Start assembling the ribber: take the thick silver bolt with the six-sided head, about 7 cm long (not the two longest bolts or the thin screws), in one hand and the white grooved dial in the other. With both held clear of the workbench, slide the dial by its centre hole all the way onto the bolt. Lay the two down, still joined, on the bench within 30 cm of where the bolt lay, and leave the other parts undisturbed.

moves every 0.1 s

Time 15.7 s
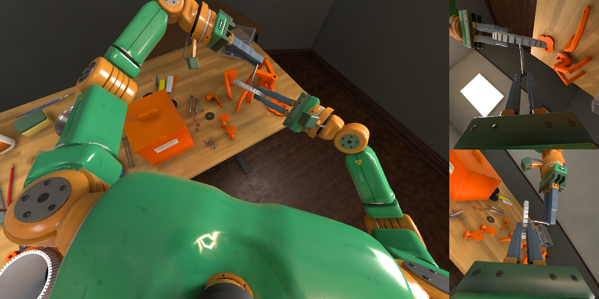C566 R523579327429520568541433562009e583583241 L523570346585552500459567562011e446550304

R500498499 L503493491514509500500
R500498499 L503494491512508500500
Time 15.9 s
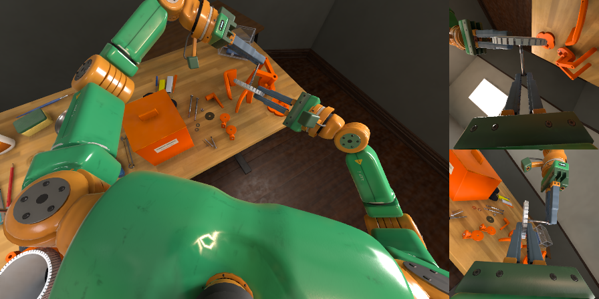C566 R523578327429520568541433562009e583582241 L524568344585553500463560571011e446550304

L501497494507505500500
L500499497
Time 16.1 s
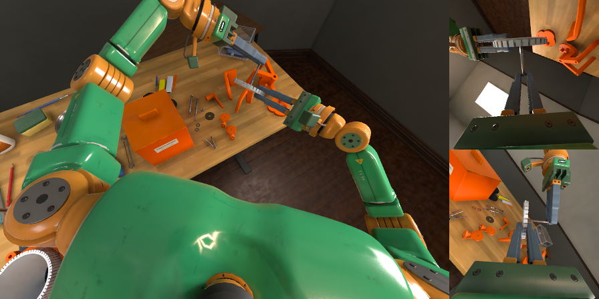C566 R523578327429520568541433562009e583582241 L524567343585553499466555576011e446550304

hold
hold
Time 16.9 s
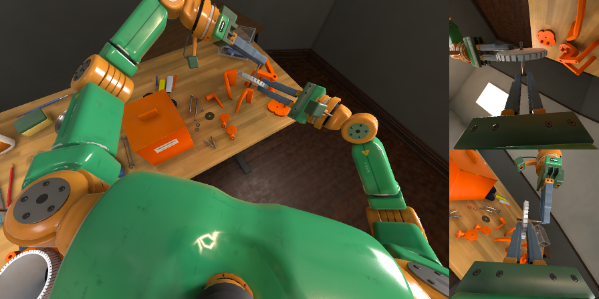C566 R525574331429520568540433562009e583581244 L524567343585553499466555576011e446550304

R507488509
R507487509
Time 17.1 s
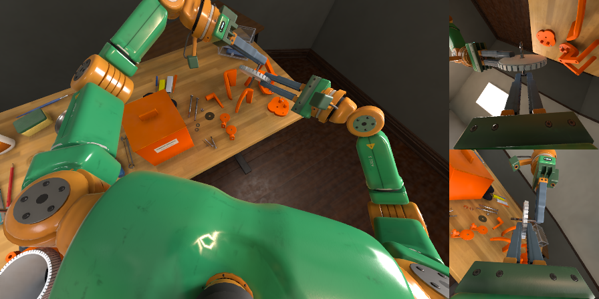C566 R527572333429521568540433562009e583579247 L524567343585553499466555576011e446550304

R506489508 L500500498500501501500
R504491507
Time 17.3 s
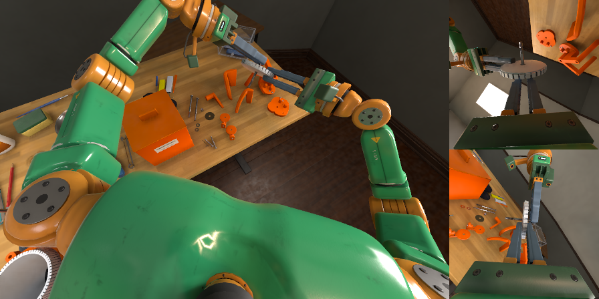C566 R528570335429521568540433562009e583578249 L524567343585553498467555576011e446550304

R503493504 L500500498500501501500
R501496501
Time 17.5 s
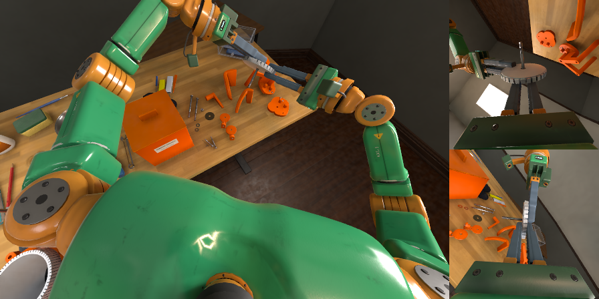C566 R528569336430521568541433562009e583577250 L524567343584554498467555577011e446549304

R500498499 L499500498500500501500
hold
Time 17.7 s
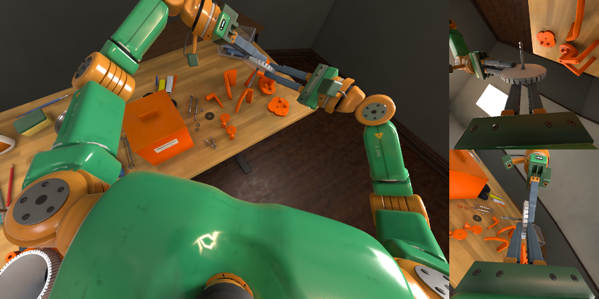C566 R528569336430521568541433562009e583577250 L524567343584554498467555577011e447549304

hold
R500499499 L500501498500500500510
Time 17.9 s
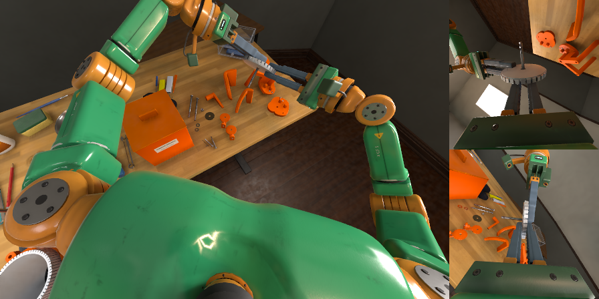C566 R528569336430521568541433562009e583577250 L524567343584554498467555577012e447549304

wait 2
L499500498
hold
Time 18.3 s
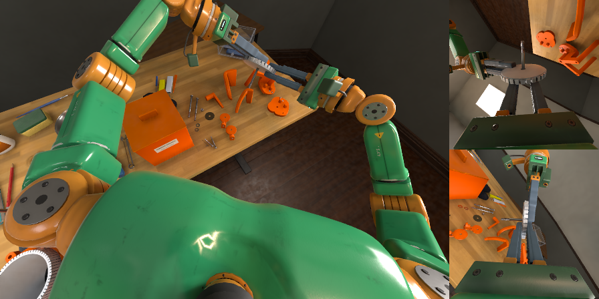C566 R528569336429521568540433562009e583577250 L524567343584554498467555577021e447549304

hold
L499499499
L496496499
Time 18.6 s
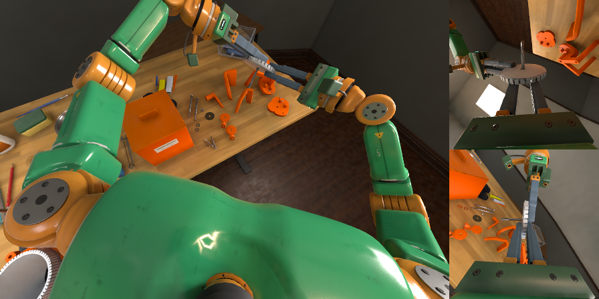C566 R528568336429520568541433562009e583577250 L524567344584554498467555577021e447549304

L492492500
R500502498 L487487501
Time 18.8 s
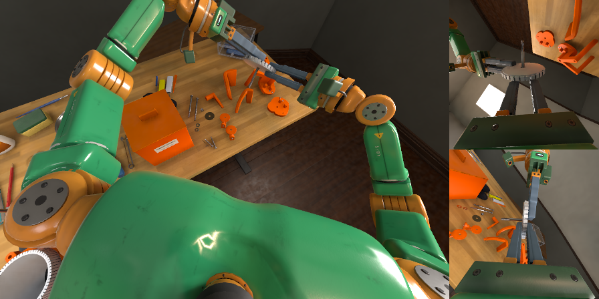C566 R529568336430520568541433562009e583577250 L522565344584554498466555576021e446548304

R501506497499499499500 L482481501
R505516495496498495500 L478477497
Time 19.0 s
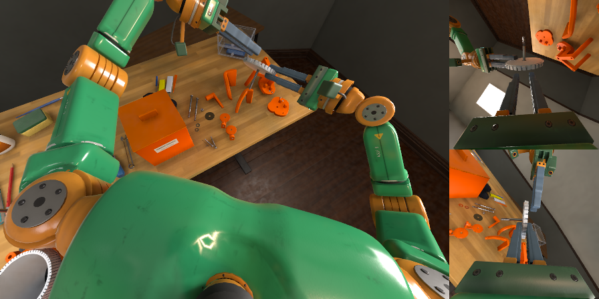C566 R529571336429522567539433563009e583577250 L518560344584554498467555576021e445546304

R508528493494497491500 L474474493
R512539491492495489500 L470472488
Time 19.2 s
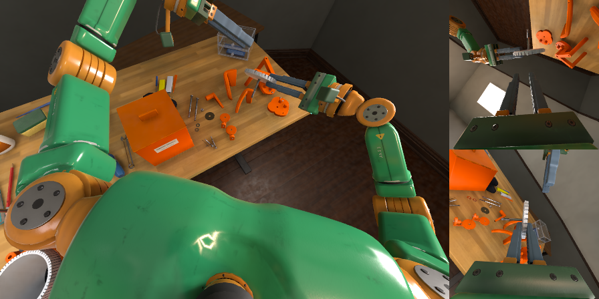C566 R531578334429531564532434568009e584577249 L512555343584554498466555576021e442544303

R514545490491494487500 L468470485
R515547490491495486500 L469471485
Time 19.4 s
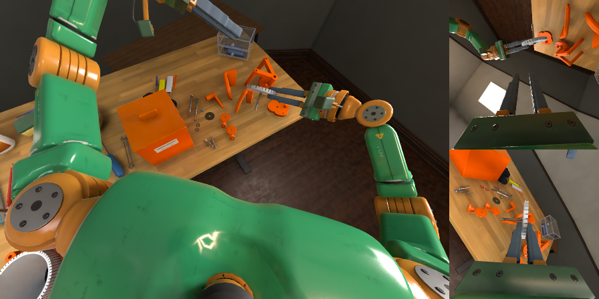C566 R535588332430542558523436573009e585576249 L505548340584554498466555577021e437542301

R514546490491495487500 L472474486
R511539492493496490500 L480481489
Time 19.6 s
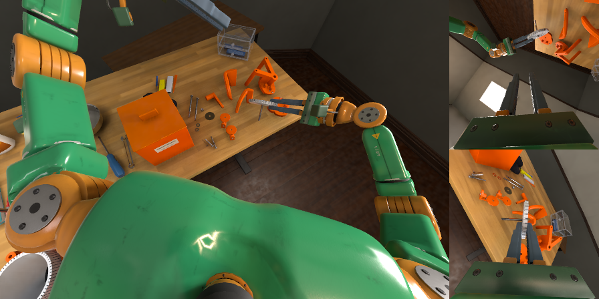C566 R538598331432551552514439578009e585576249 L499543337584554498466555577021e434539300

R507532495496498493500 L488488492
R503525497 L495495496
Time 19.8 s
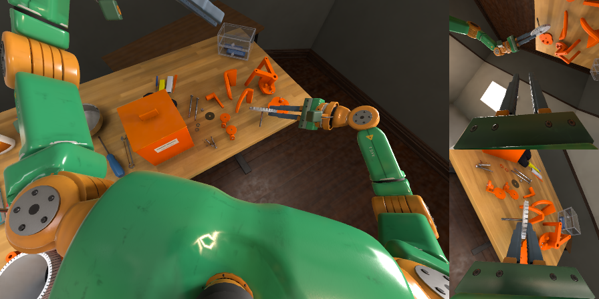C566 R539604330433555550511440579009e585577249 L497541336584554498466555576021e433538299

R501520498 L499499498
R501515499
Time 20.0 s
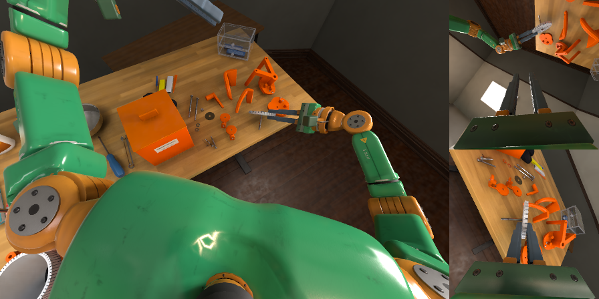C566 R539608330434555550511440579009e584578248 L497541336584554498467555576021e433538299

R500510499
R500506498
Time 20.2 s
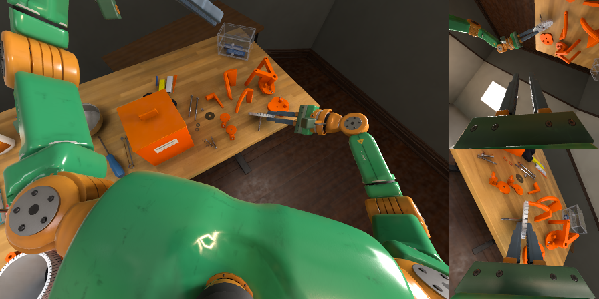C566 R539610330433555551511440579009e583579248 L497541336584554498467555576021e433538299

R500503498
L500500498
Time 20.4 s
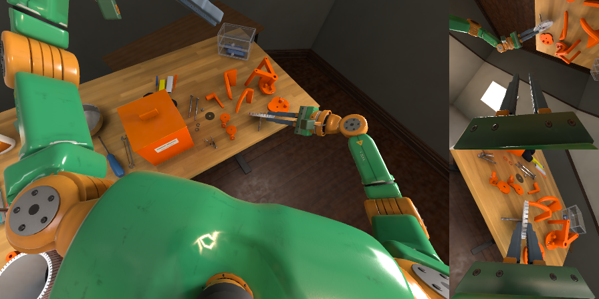C566 R539611330433554551511439579009e583579248 L497541336584554498467555577021e433538299

R500502499
hold
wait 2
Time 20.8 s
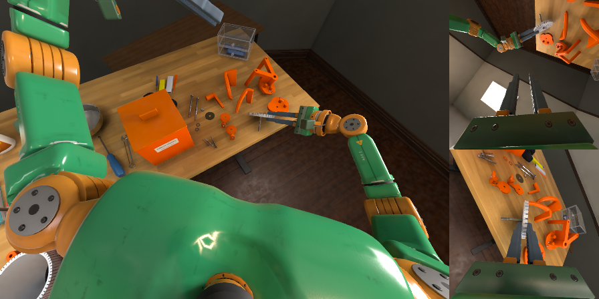C566 R539611330433554551511439579009e583579249 L497541337584554498467555577021e433538299

R500502499498500499520
hold
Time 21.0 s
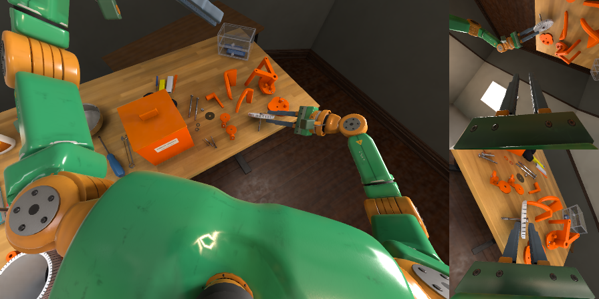C566 R539611330434555551511440579028e583579249 L497541337584554498467555576021e433538299

hold
R500500499500500500500
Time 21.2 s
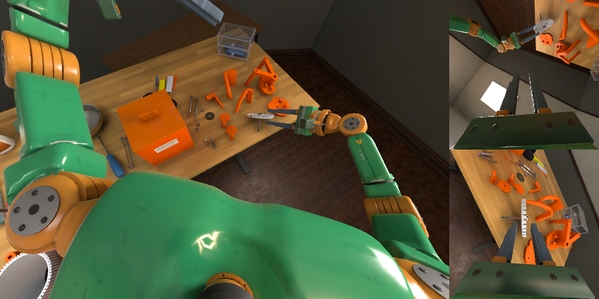C566 R539611330434556550511441580029e583579248 L497541336584554498467555576021e433538299

R500499498 L500499497
hold
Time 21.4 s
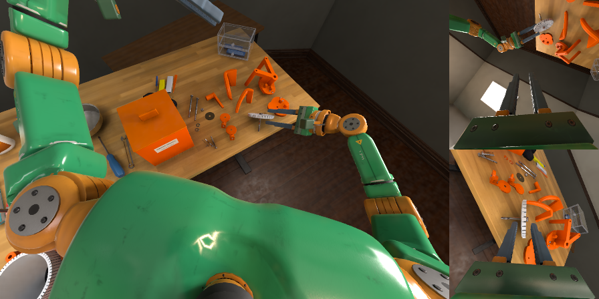C566 R539611330434555550511440580029e583579248 L497541336584554498467555576021e433538299

hold
R501499498
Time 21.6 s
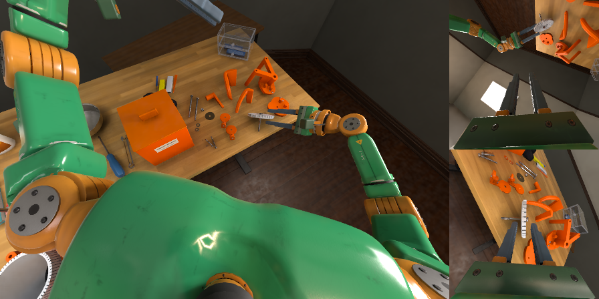C566 R539611330434555550511440580029e583579249 L497541336584554498467555576021e433538299

R503497497
R508493493
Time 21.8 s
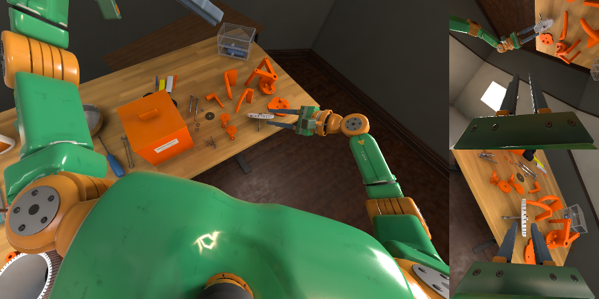C566 R540610329434555550511440580029e583579248 L497541336584554498467555576021e433538299

R513489489
R515483486
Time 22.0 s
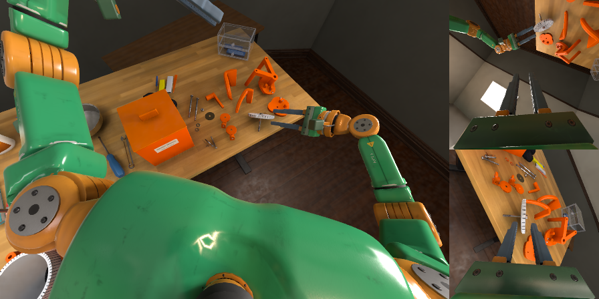C566 R543607327434555551511440580029e585578246 L497541336584554498467555576021e433538299

R516478486
R515473487
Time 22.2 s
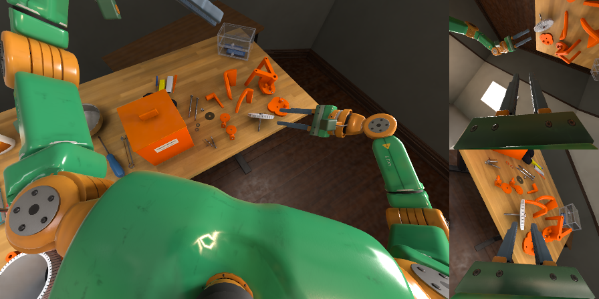C566 R547602324434555551511440580029e588575243 L497541336584554498467555576021e433538299

R513470489
R509475491
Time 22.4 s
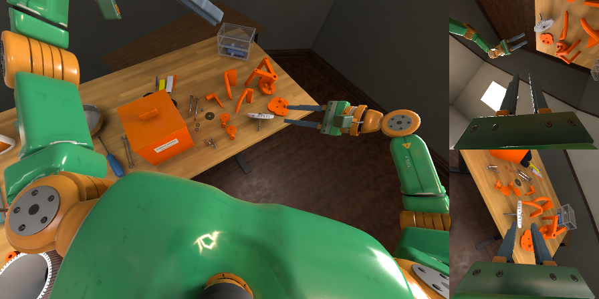C566 R550596322434556551511440580029e591572242 L497541336584554498467555576021e433538299

R506484494
R502492497
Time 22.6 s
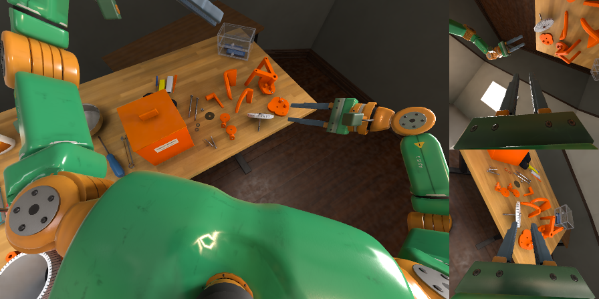C566 R551593321434556551511441580029e592571241 L497541336584554498467555576021e433538299

hold
hold
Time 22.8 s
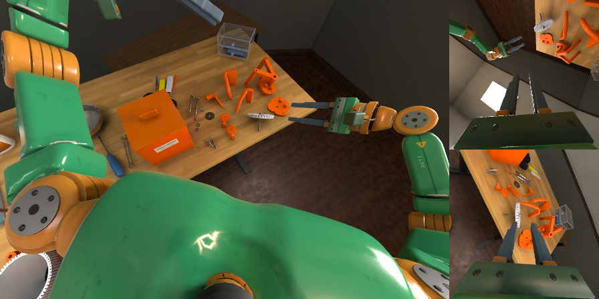C566 R551593321434555550511441580029e592570241 L497541336584554498467555576021e433538299

hold
hold
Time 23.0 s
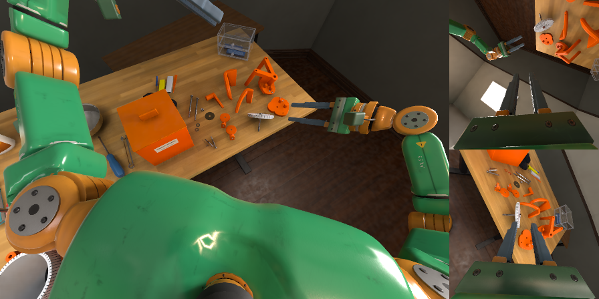C566 R551593321434555550511441580029e592570241 L497541336584554498467555576021e433538299

hold
hold
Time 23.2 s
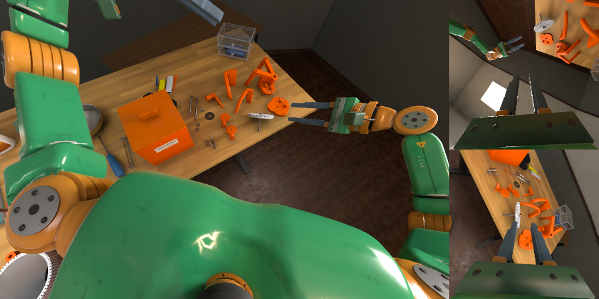C566 R551593321434555550511441580029e592570241 L497541336584554498467555576021e433538299

hold
hold
